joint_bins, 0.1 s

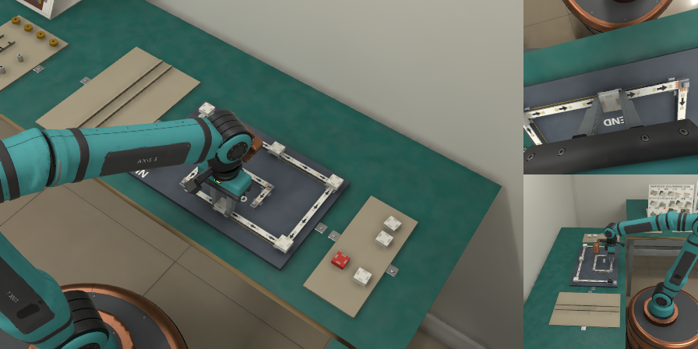R joints 35 -17 129 0 68 -22, 385 -229 30, 0 0 -100, 23 97 0, 29. Camera -392 -541 1179, 60 18 -78, 36 -93 7

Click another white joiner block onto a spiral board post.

128 128 129 128 127 128 91
